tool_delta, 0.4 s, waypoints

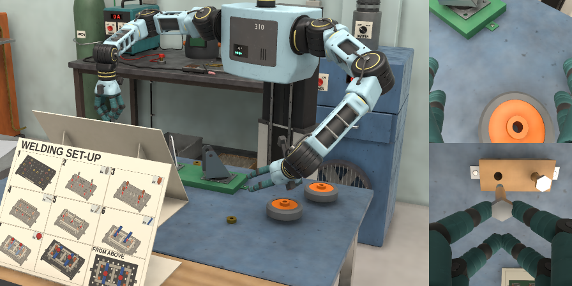R -364 548 1868, 0 100 0, 92 0 -39, 12, tips 18 -13 131, 19 16 131, -19 6 130, -19 -4 130. L 168 593 1416, -23 57 79, 96 -1 28, 112, tips 19 66 131, 19 -66 131, -19 -66 131, -19 65 131. Base. Camera 1495, 0 33 95, 100 -1 0

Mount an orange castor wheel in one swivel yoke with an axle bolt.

R501502499500499500488t500515493i500476489m500479488r500522487 L500502500500500500500i500500500m500500500r500500500 B472494596
